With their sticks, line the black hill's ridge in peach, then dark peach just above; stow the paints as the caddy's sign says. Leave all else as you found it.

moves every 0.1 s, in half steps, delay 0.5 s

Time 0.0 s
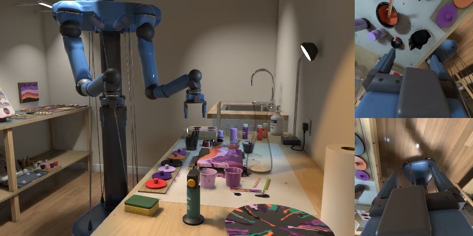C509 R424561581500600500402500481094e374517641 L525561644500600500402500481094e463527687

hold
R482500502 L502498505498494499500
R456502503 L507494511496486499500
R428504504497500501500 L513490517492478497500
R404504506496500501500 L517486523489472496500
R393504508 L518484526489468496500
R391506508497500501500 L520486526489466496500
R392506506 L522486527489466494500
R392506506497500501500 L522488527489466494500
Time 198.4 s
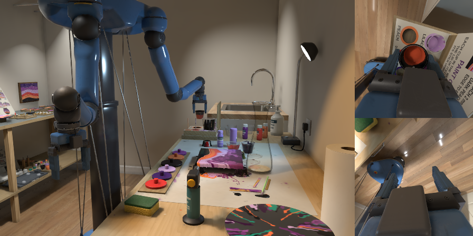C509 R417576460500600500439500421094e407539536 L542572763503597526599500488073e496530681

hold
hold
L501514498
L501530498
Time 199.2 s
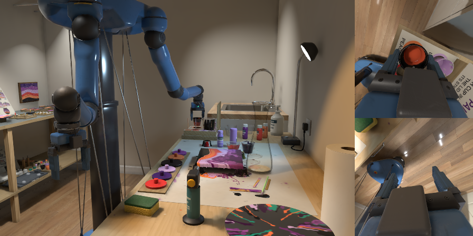C509 R417576460500600500439500421094e407539536 L538585774499596526600500504073e498525690

hold
hold
hold
L500476494
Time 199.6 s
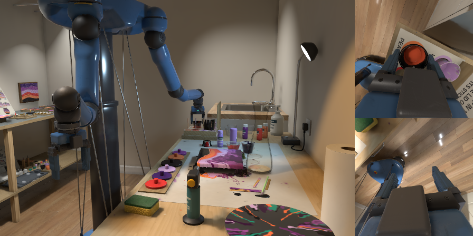C509 R417576460500600500439500421094e407539536 L538593773499597526600500504074e498525690

L500452483501500498508
L500440466501504498500
L498438446500508500500
L501440426500512500500
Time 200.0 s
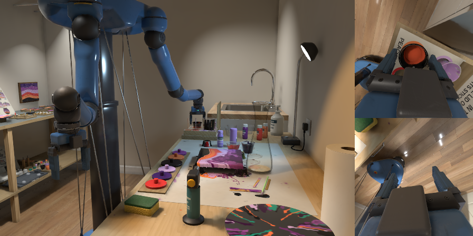C509 R417576460500600500439500421094e407539536 L538593773499597526600500504086e498525691

L501448409498516499500
L502458401498518499500
L502464399500520500500
L504470395500520500500
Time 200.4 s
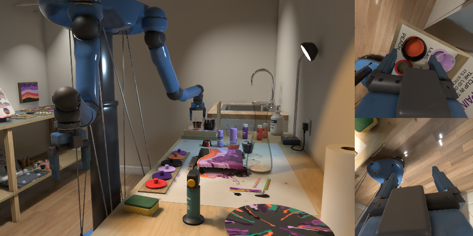C509 R417576460500600500439500421094e407539536 L538583768500596527600499502086e496528686

L506474394498520499500
L508480395497520501500
L511486393499520502500
L515494393500520500500
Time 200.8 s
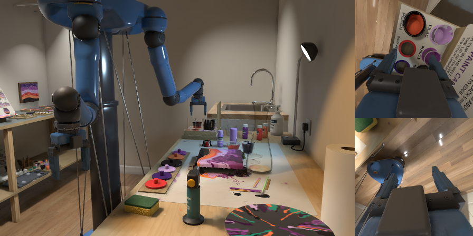C509 R417576460500600500439500421094e407539536 L539572748504596526599499489086e491535673

L518498392500520500500
L520502392500518500500
L522504393499518502500
L523508394497518501500
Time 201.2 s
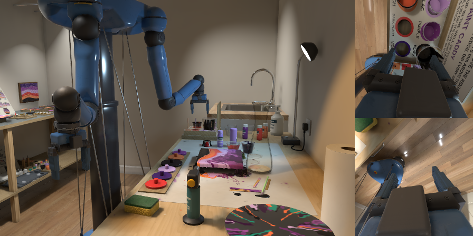C509 R417576460500600500439500421094e407539536 L540566726508596526597499475094e485540660

L525510394498518499500
L527512395500518500500
L530512394499518502500
L532514394499518502500
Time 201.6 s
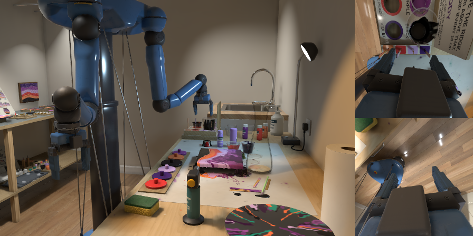C509 R417576460500600500439500421094e407539536 L544566702511596525592499461094e477542649

L533516397498518499500
L533516397498518499500
L535518396497518501500
L537518397497516501500
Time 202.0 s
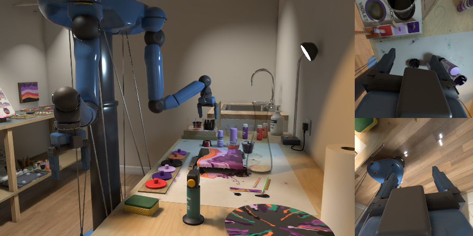C509 R417576460500600500439500421094e407539536 L550568679514596524586500449094e471542645

L539518397500516500500
L538520399500518500500
L538522399498518499500
L540528402498516499500
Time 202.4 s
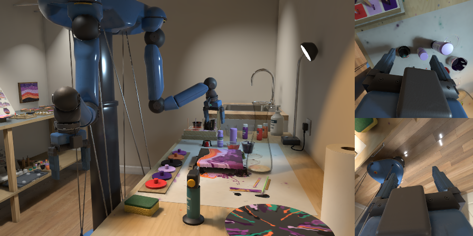C509 R417576460500600500439500421094e407539536 L558571654517596521578500437094e473542644

L540534408497516501500
L533538433497512501500
L522538461498506499500
L511524483
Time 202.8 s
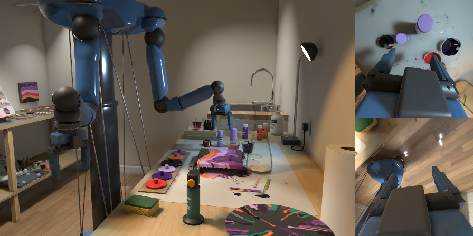C509 R417576460500600500439500421094e407539536 L566576632519596519569501428094e481542641

L504506495498502499500
hold
L499500502
L500502500500500500497
